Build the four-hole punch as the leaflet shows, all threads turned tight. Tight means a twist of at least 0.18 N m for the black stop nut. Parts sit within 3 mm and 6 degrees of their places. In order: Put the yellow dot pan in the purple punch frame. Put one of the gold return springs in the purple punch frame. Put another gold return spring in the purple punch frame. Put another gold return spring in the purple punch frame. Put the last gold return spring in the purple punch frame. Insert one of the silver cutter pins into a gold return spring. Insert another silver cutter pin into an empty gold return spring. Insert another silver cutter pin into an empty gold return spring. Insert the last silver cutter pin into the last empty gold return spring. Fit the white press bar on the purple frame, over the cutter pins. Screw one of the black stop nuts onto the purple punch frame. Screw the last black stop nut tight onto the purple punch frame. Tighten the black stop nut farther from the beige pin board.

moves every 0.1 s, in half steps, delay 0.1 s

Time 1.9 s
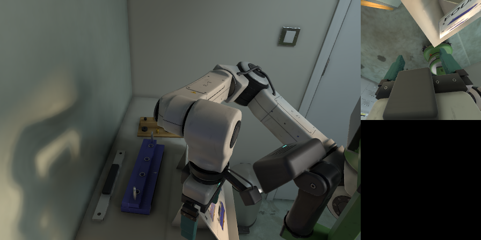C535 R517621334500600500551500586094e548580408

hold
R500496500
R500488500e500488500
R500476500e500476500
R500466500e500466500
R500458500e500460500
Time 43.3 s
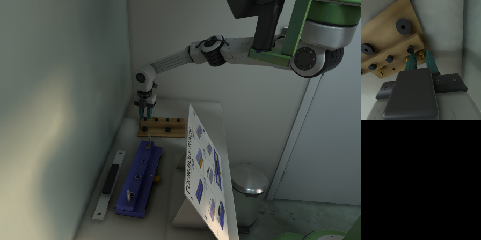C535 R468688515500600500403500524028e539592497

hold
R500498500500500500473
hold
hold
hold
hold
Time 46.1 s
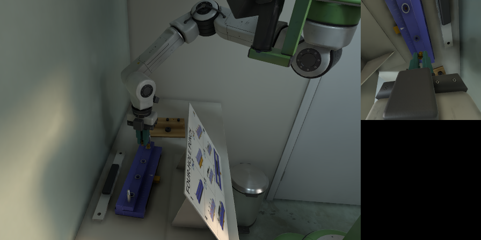C535 R474663438500600500403500526013e525560485

R501552488
R500528497
hold
hold
hold
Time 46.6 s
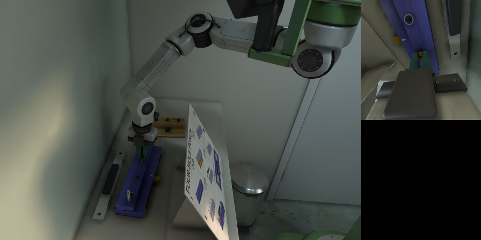C535 R475674433500600500403500526013e522568481

hold
R501508498
R501516498
R500518500
R500512500
R500506500
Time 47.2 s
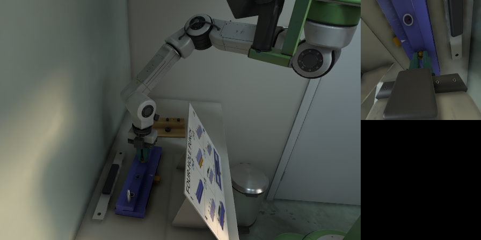C535 R475677433500600500403500526013e521569481

hold
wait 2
R503500500500500500510
hold
R500500500
hold
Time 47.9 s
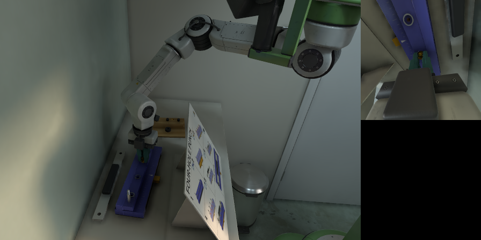C535 R475678433500600500403500526013e521570481

R500500500
hold
hold
hold
R500466500
R502434504
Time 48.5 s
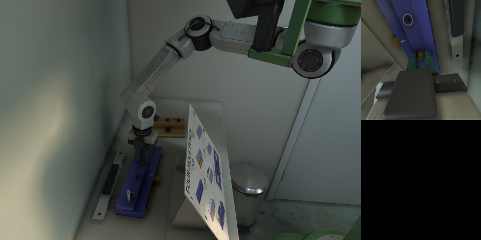C535 R475678433500600500403500526023e521570481

R507416520500498500500
R514418541500496500504
R523442575500494500500
R533474603500490500500
R540504620500488497500
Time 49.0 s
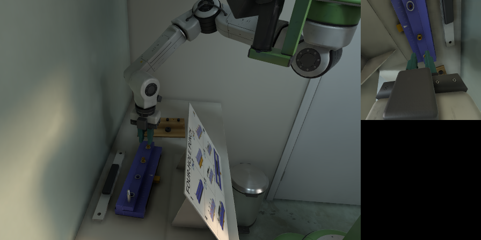C535 R477660442499600500403499523023e528556490

R541518621501488498500
R541528621500488500500
R540528623500488500500
R540528623500488500500
R539528620500486500500
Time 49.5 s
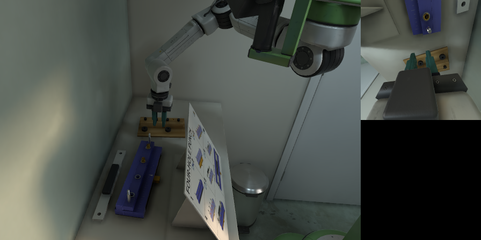C535 R488664475500600500401500512027e547557507

R540528623500486500500
R538528622500488500500
R536540608500490500500e557548528
R529552587502492501500e550566520
R519558554502494501500e528562509
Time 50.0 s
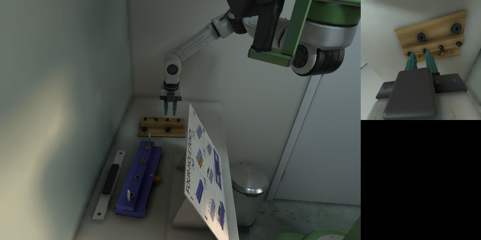C535 R498672506500600499400500501027e565566517

R508552526e501544498
R502532507e491522496
Re494506498
hold
hold
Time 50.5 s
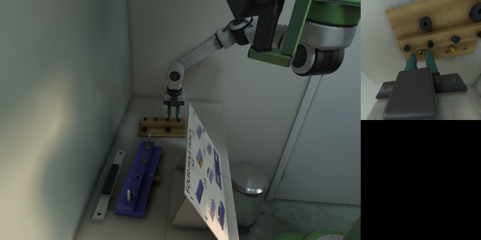C535 R501683514500600500400500498027e568576518

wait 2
R498506499
R498514499
R500518500
R500518500
R500518500
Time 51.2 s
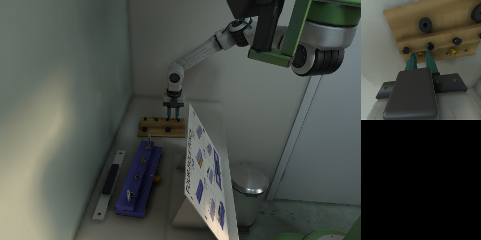C535 R501686514500600500400500498027e567578518

R500516500
hold
R500502500
R500500500500500500474
hold
hold
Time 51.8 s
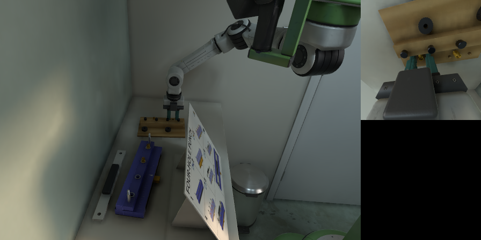C535 R501689514500600500400500498027e566580517

hold
hold
hold
hold
hold
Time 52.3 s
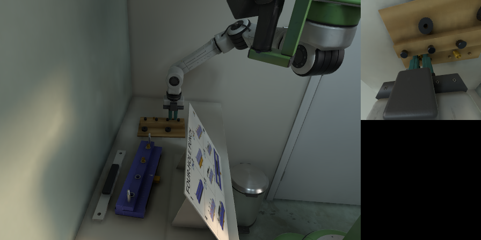C535 R501689514500600500400500498013e566580517

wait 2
R500466500
R501434496
R496414479
R487418455
R476434422
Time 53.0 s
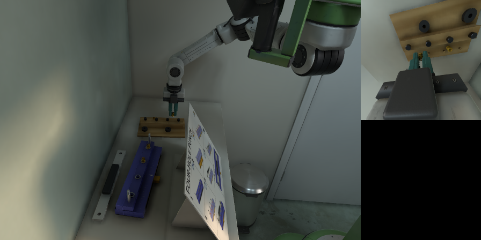C535 R500675511499600500400499498013e568571519

R470454394
R466470379
R466478376500502500500
R466482376
R464480375
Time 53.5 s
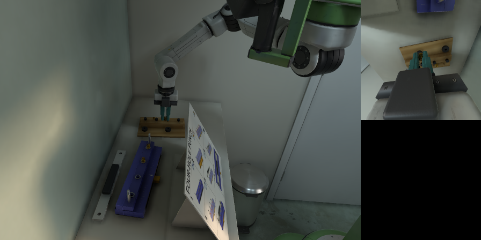C535 R490664479500600500400500499013e552560511

R464480375498500499500
R464480375
R466480376
R466480376
R464480375500502500500
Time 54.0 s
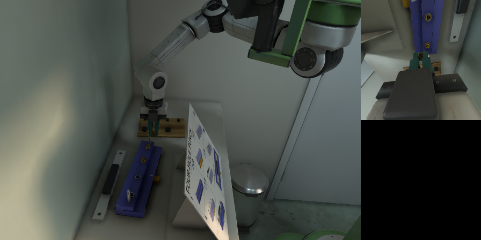C535 R482660449500600500400500499013e536559498

R464484375
R468500380
R469520391
R477548418
R486568449
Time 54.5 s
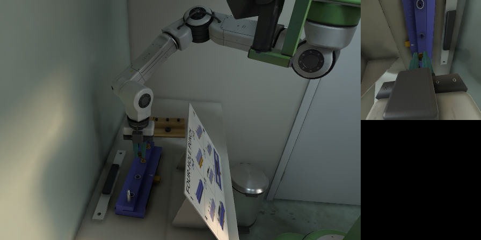C535 R473661418501600500400501500013e519562477

R492570477
R497556490
R500532497
hold
hold
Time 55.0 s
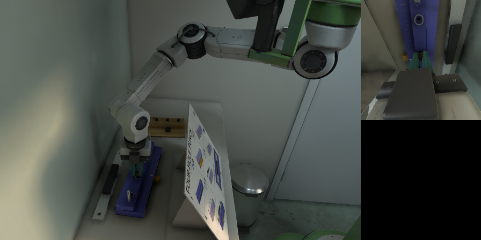C535 R472675413500600500400500500013e515573468

R500498503
hold
hold
R501504498
R503510500
R503516500
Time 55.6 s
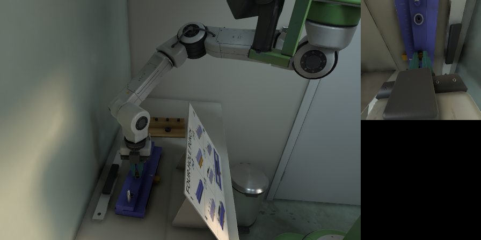C535 R472675413500600500400500500013e515573468

R500516500
R500510500
hold
hold
R500500500500500500510
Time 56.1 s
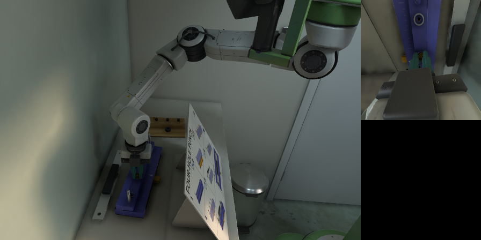C535 R472678413500600500400500500013e515575468

hold
hold
hold
hold
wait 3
R500468500
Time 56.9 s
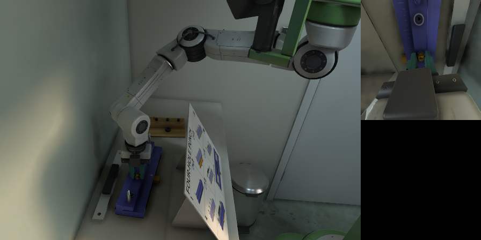C535 R472678413500600500400500500023e515575468

R500436503
R502416517500494500500
R502418537500484500500
R503434570500468500500
R505460599500456500505
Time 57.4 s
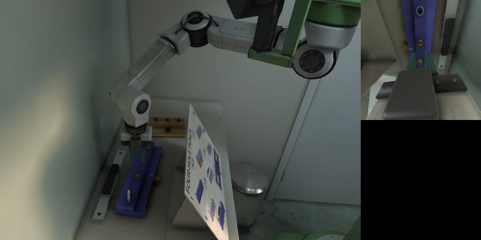C535 R472661418500600500400500492023e517565474

R506488618500448500500
R506506625500444500500
R506516625501444498500
R505516626501444498500
R506516625500444500500
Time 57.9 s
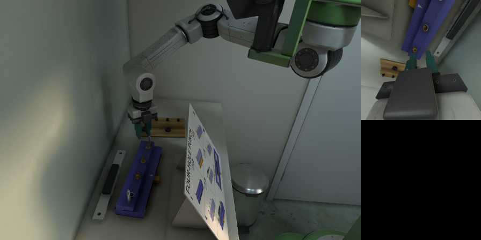C535 R473660450500600500416500446028e530562493

R507516626500444500500
R505516626500442500500
R505516626500442500500
R505516626502442501500
R506518625502444501500
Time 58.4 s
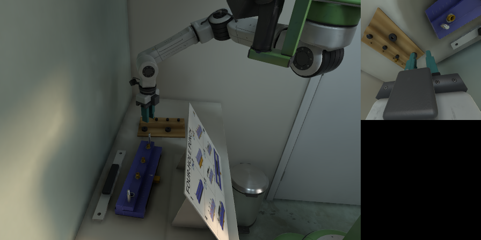C535 R475664484500600500454500411028e544568506

R507522623500444500500
R506528618500446500500
R503546592502456501500
R502564564502470501500
R500566533500484500500
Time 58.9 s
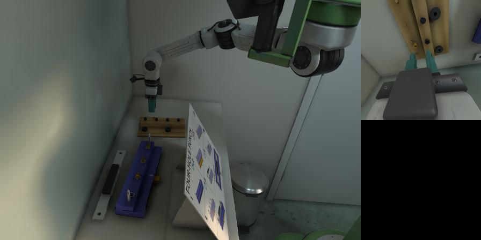C535 R476673513500600500497500400028e551578510

R500554513502492501500
R500530503
R500510500
hold
hold
hold
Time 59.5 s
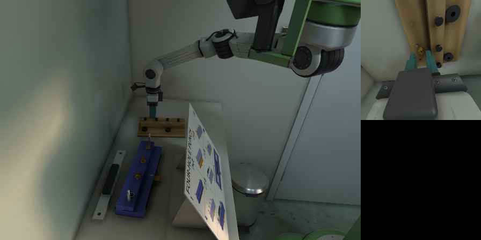C535 R477683516500600500502500400028e550587507

hold
R500506500
R500514500
R498518499
R500520497
R501518498
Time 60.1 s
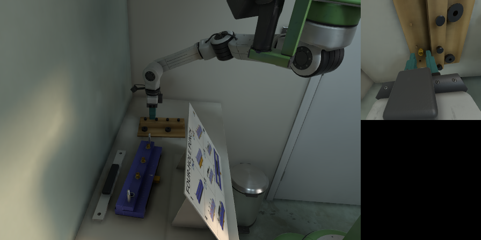C535 R476686516500600500502500400028e549589506

R502514501
R500508500
hold
hold
R502498501500500500473
hold
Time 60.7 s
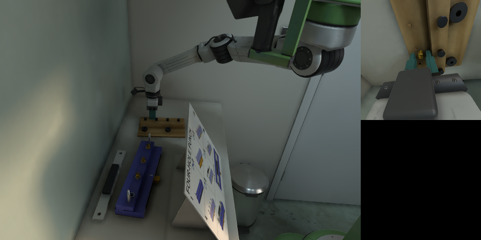C535 R476689516500600500502500400028e548591505

hold
hold
hold
hold
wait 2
R500468500
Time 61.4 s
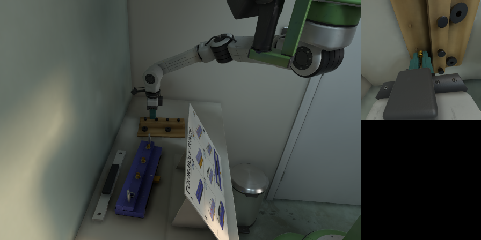C535 R476689516500600500502500400013e549591505

R500436497
R500412490500502500500
R498408476498506499500
R497412455498510499500
R495424431498516499500
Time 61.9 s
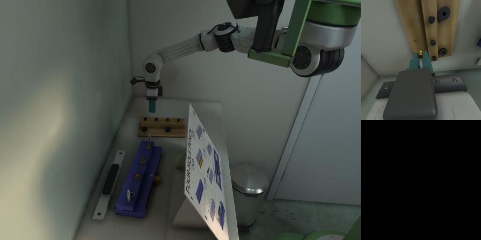C535 R476672514500600500500500400013e551579510

R495448404500522500500
R492468384500526500500
R493484374498526499500
R493492374498528499500
R494498372500528500500
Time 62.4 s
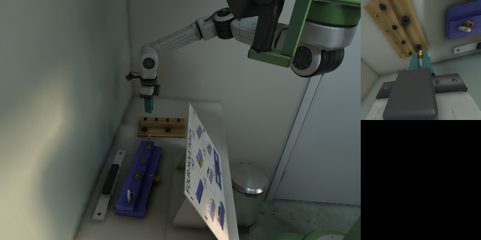C535 R474660488500600500481500402013e547567508

R492498371500528500500
R492498371500530500500
R491498373500530500500
R491496373500528500500
R491496373497528500500
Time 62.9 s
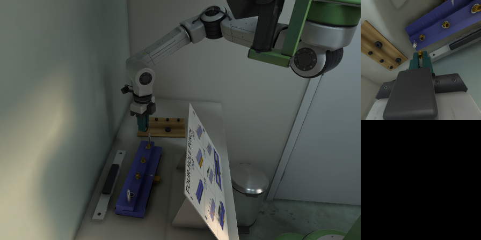C535 R472659454500600500455500410013e533565496

R491496373499528502500
R494496372500528500500
R494496372500528500500
R493498374500530500500
R491504376500528500500
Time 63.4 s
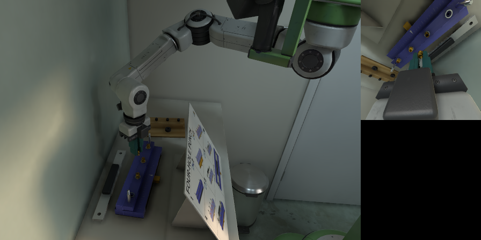C535 R470658420500600500434500425013e519565476

R492514384500526500500
R494540418499518502500
R497564455499510502500
R499570484
R501556496
